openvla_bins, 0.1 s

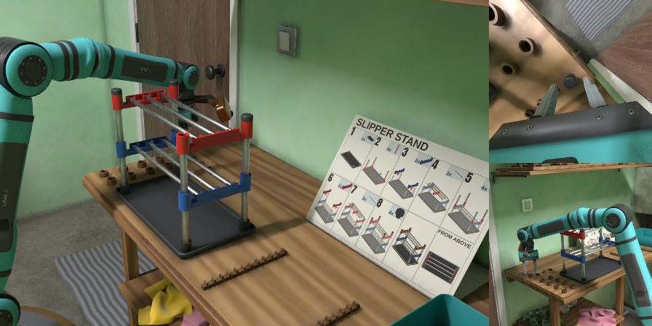R -198 -69 1634, -3 91 41, -10 -41 91, 48. Base. Camera 671, 2 -91 -41

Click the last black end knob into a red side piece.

128 131 129 128 128 128 112 128 128 128
